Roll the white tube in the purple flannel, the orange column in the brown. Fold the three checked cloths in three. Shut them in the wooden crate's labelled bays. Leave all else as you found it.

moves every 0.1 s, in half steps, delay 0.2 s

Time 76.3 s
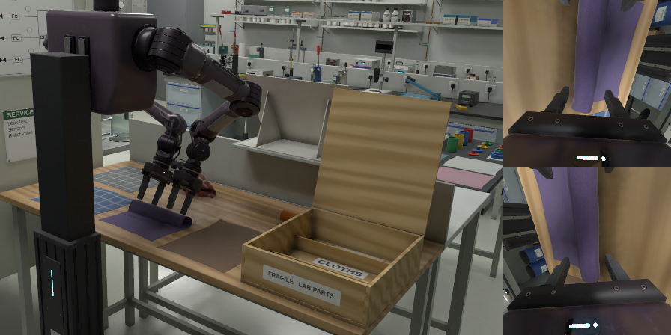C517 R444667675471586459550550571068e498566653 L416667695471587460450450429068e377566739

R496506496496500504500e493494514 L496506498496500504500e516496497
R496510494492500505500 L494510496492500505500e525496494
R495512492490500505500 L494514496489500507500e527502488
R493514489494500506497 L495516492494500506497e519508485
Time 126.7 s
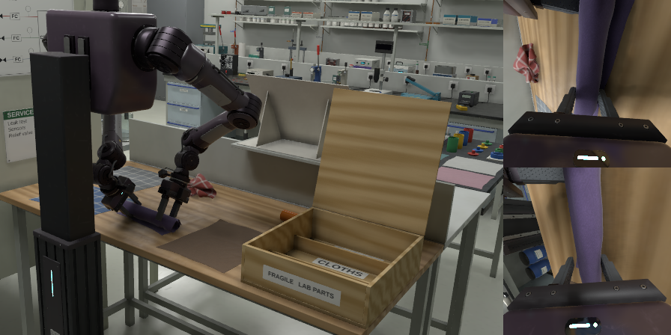C517 R436672663471587460550550571048e498573645 L408671684538575554456567439041e380581726

hold
R498498498500500500496
hold
R498500498
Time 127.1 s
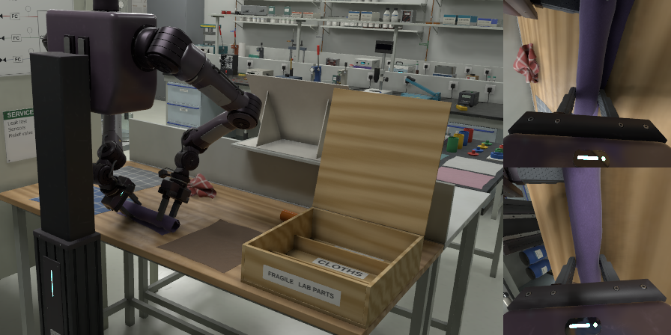C517 R436672663471587459550550571043e498573645 L408671684538575554456567440041e380581726

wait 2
L500498500500500498508
L500496500500500498517
R500498500 L496492496500498500500
L494486494498498502526
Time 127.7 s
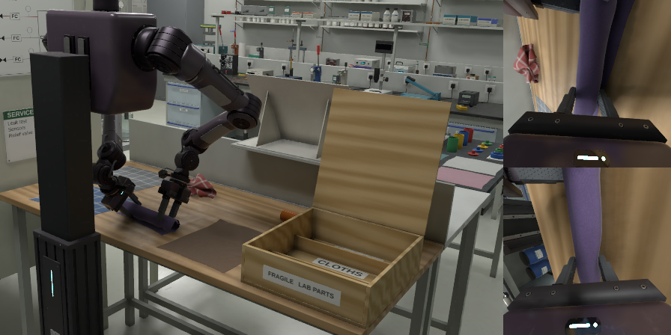C517 R436672663471587459550550571043e498574645 L408671684539575554456567440041e380581726

L491484489496500502500
L489482487496500502500
R498500498502500498500 L495486492496500502500
R498500498506500496500 L498490498496500504500
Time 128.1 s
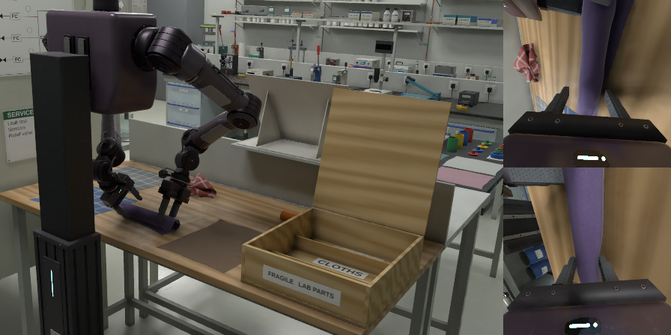C517 R436672663471587459550550571043e498573645 L406668682538576553456565438067e378581727

R498498498511500493500 L500490502494500506500
R498498498515500489500 L500484502489500507500
R498498498519500485500 L502478504487500509500
R498498498523500484500 L504474504485500511500
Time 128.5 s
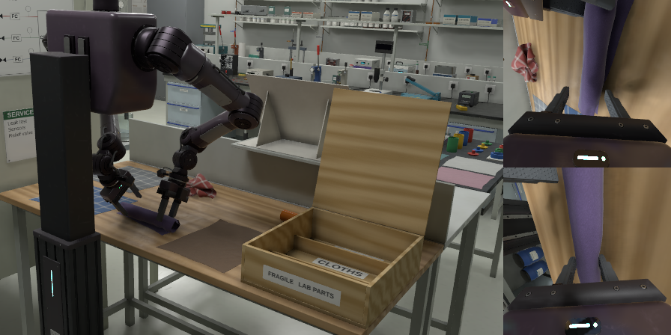C517 R436672663475590465552544573042e499573644 L406666682535580549453560435067e374580729

R496500498525500484500 L506472504483500511500
R496498496525500484500 L506470506483500511500
R498498496523500482500 L508470507483500511500
R498498498523500484500 L508470507483500511500
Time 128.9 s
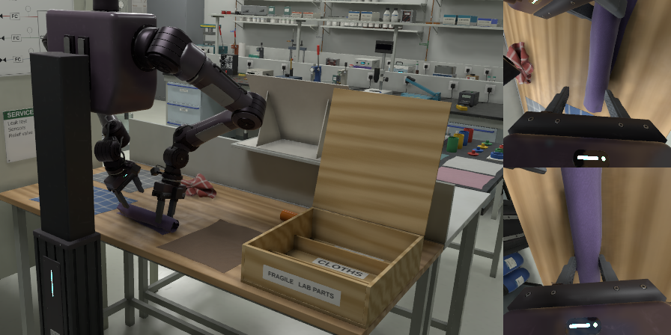C517 R435672663486597481556523579042e501573641 L408660683528588539449548428067e362577734

R496498498521500486500 L507474509485500509500
R498500496519500485500 L509478509487500507500
R498500496519500487500e498502504 L513480511489500507500
R500500498519500487500 L511482511491500507500e428542388
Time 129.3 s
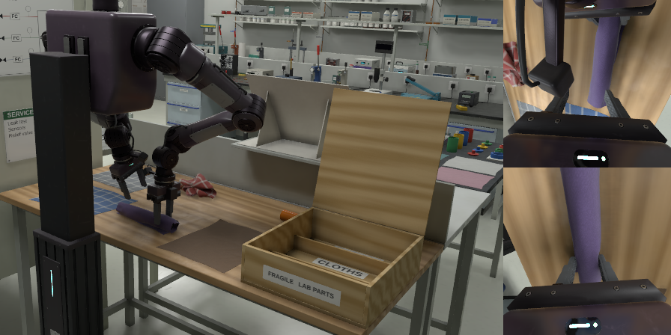C517 R435672662498600498558503581042e501574639 L409654685520594527445534423067e338583727

R500500498517500487500 L509482511491500507500e447534380
R498500498519500487500 L511480513489500507500e471536355
R498500498521500486500 L513480515487498509500e498536333
R498500498523500484500 L511482517485498511500e531528330
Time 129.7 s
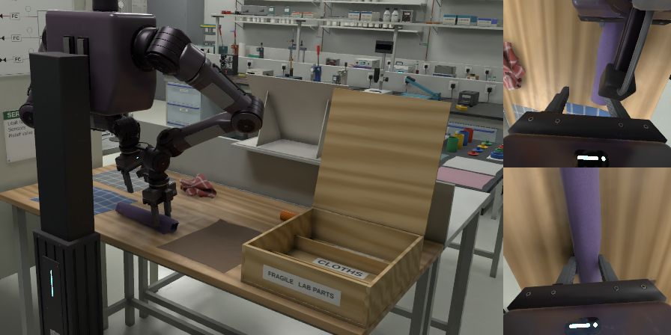C517 R435672662508599512557486581042e500575639 L411650688514597519443523421067e322592702

R500500496525500484500 L509480517485498511500
R500500496523500484500 L511482515487498511500
R500500500519500485500 L511484513487498509500
R498500500515500489500 L509486509489498507500
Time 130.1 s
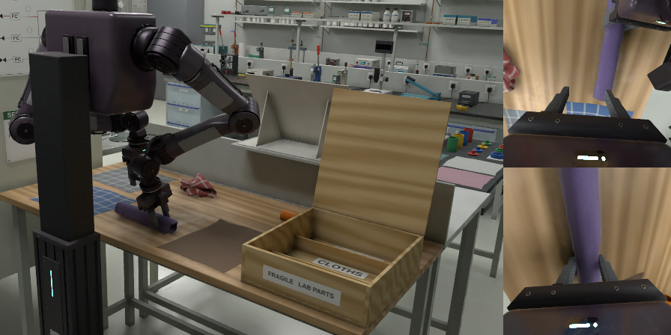C517 R435672661520594529554465576042e498576642 L413647691505600507442509419067e326598665

R498500500511500493500 L506490504494500506500
hold
hold
hold
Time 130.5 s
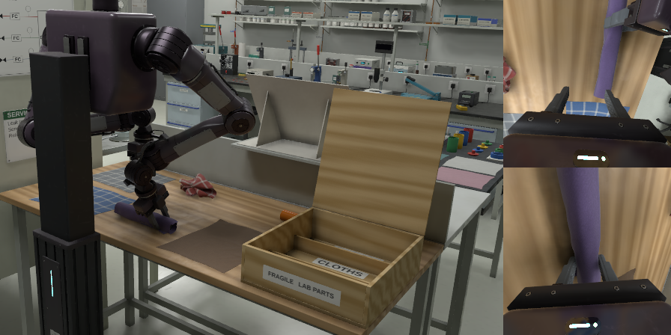C517 R435673662527588538551453572042e493578646 L414644693500600500442500419067e339599652

hold
hold
L502498500
hold
hold
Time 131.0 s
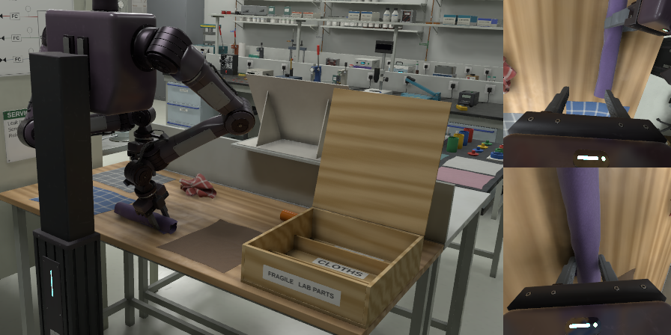C517 R435673662527589538551454572042e493578646 L414644693500600500442500419067e339599652

L498498498
hold
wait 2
R500498498502500500506
hold
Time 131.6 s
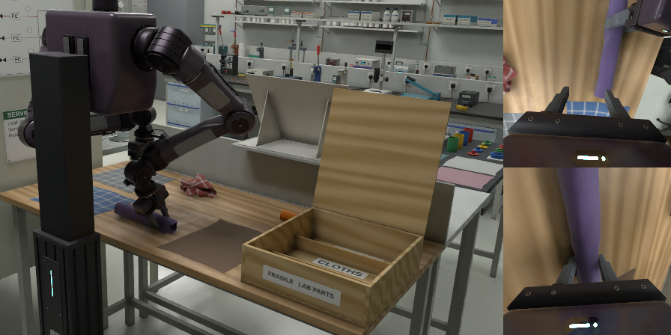C517 R435673662527589538551454572042e493578646 L415644693500600500442500419067e340599652

hold
hold
hold
hold
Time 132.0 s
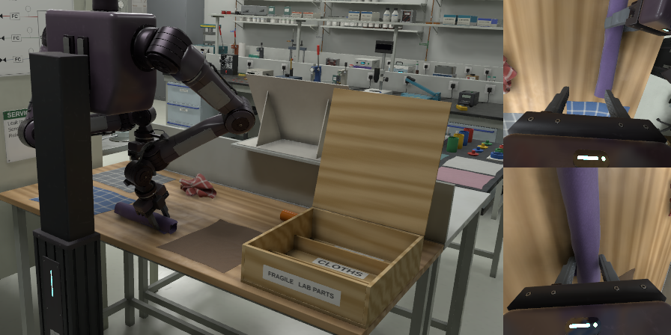C517 R435672662527588539551453572048e493577647 L415644693500600500442500419067e340599652

R498498498500500500508
R496496498
R494490496498500500507
R493480491496500502500
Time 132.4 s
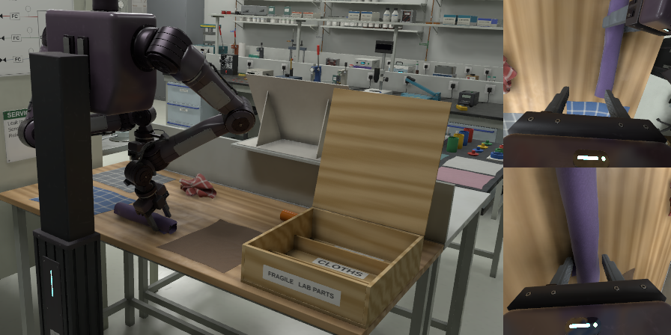C517 R435672662527588539551453572056e493577647 L415644693500600500442500419067e340599652

R493476487496500502500
R495484492e503506486
Re489506509
Re483506519
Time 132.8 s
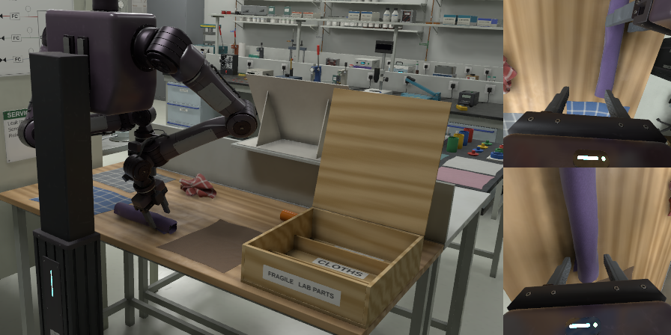C517 R433668660526590536552456573063e495579642 L415644693500600500442500419067e340599652

Re483506519
Re482504521
Re480504523
R498492496498502500507
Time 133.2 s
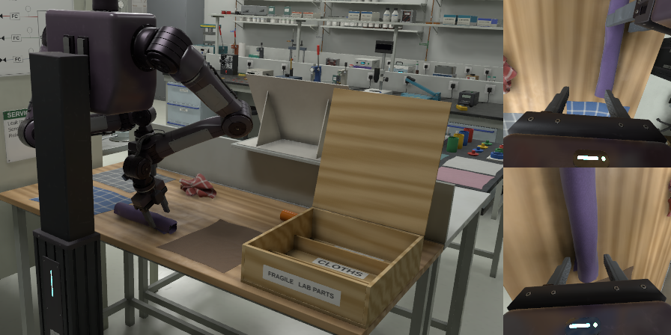C517 R433668660525590536552456573063e492580645 L415644693500600500442500419067e340599652

R496480494496502502500
R502468498492500505500
R511460513485500511500e535478489
R520456528479500516500e542454507
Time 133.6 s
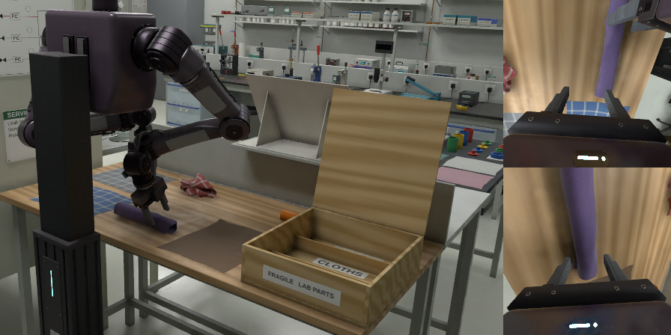C517 R433665659524591534553458574067e491582643 L415644693500600500442500419067e340599652

R521454536477500516500e545440521
R522454534477500516500e540426533
R522454532477500516500e537416535
R520456528477500514500e532418528
